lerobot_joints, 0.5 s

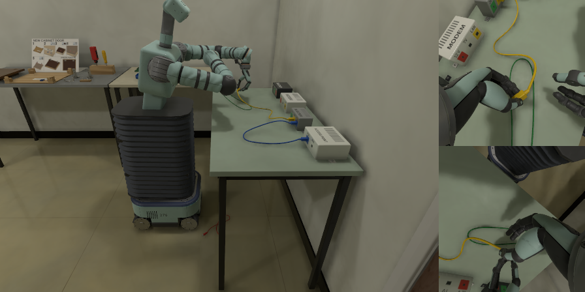R joints 87 17 -61 117 103 -137 -9, 423 62 915, 87 -6 -48, -44 32 -84, 28, tips 12 19 104, 20 60 105, 6 59 106. L joints 83 55 -58 101 122 -100 72, 486 109 896, -54 2 -84, -75 43 50, 8, tips 13 -27 104, 20 -48 105, 6 -48 105. Torso joints 168. Base. Camera 350 -1378 1343, 1 87 -50, 100 -1 0
{"right_j1.pos": 86.6, "right_j2.pos": 17.2, "right_j3.pos": -61.3, "right_j4.pos": 116.9, "right_j5.pos": 103.3, "right_j6.pos": -136.8, "right_j7.pos": -8.8, "right_grip.pos": 34, "right_thumb_x.pos": 12.4, "right_thumb_y.pos": 19.2, "right_thumb_z.pos": 104.1, "right_index_x.pos": 20.5, "right_index_y.pos": 59.9, "right_index_z.pos": 105.2, "right_middle_x.pos": 5.8, "right_middle_y.pos": 59.2, "right_middle_z.pos": 105.6, "left_j1.pos": 82.7, "left_j2.pos": 54.9, "left_j3.pos": -58.3, "left_j4.pos": 101.4, "left_j5.pos": 122.3, "left_j6.pos": -100.5, "left_j7.pos": 72.0, "left_grip.pos": 10, "left_thumb_x.pos": 13.4, "left_thumb_y.pos": -27.5, "left_thumb_z.pos": 104.2, "left_index_x.pos": 19.6, "left_index_y.pos": -48.5, "left_index_z.pos": 104.8, "left_middle_x.pos": 5.7, "left_middle_y.pos": -47.5, "left_middle_z.pos": 105.3, "t1.pos": 167.5, "forward.pos": 0.0, "left.pos": 0.0, "turn_left.pos": 0.0}

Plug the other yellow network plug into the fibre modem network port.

{"right_j1.pos": 86.5, "right_j2.pos": 12.1, "right_j3.pos": -62.6, "right_j4.pos": 113.2, "right_j5.pos": 94.7, "right_j6.pos": -132.2, "right_j7.pos": -20.0, "right_grip.pos": 35, "right_thumb_x.pos": 12.5, "right_thumb_y.pos": 19.1, "right_thumb_z.pos": 104.1, "right_index_x.pos": 20.4, "right_index_y.pos": 59.9, "right_index_z.pos": 105.2, "right_middle_x.pos": 5.8, "right_middle_y.pos": 59.3, "right_middle_z.pos": 105.0, "left_j1.pos": 82.6, "left_j2.pos": 55.0, "left_j3.pos": -58.2, "left_j4.pos": 101.4, "left_j5.pos": 122.2, "left_j6.pos": -100.3, "left_j7.pos": 72.0, "left_grip.pos": 0, "left_thumb_x.pos": 14.1, "left_thumb_y.pos": -43.4, "left_thumb_z.pos": 98.5, "left_index_x.pos": 18.4, "left_index_y.pos": -41.7, "left_index_z.pos": 102.3, "left_middle_x.pos": 4.1, "left_middle_y.pos": -37.6, "left_middle_z.pos": 100.3, "t1.pos": 167.8, "forward.pos": 0.0, "left.pos": -0.2, "turn_left.pos": 0.0}
